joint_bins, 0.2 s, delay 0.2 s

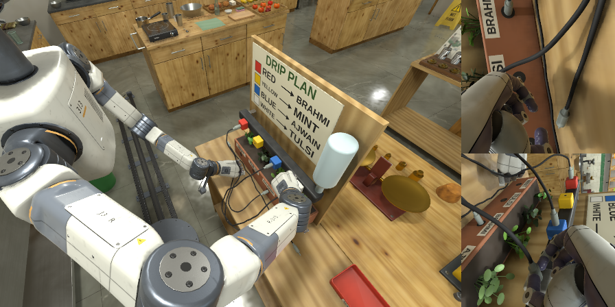R joints 93 55 -126 83 -13 28 35, 624 -271 243, 63 12 -77, -17 98 1, 2, tips 22 35 106, 18 59 108, 7 45 63, -10 43 55, -22 42 51. L joints 18 5 -62 74 -41 -61 22, 529 24 39, 48 59 -65, -78 63 0, 12, tips 17 -28 107, 17 -66 108, 6 -43 74, -10 -40 66, -21 -39 60. Torso joints 924. Base. Camera 342 -554 885, 18 61 -77, 94 -34 -5

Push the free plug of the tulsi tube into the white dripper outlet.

128 128 128 128 128 128 128 0 128 128 128 128 128 128 128 128 128 128 128 128 128 128 128 128 128 128 128 128 128 128 32 128 128 128 128 128 128 128 128 128 128 128 128 128 128 128 128 128 128 128
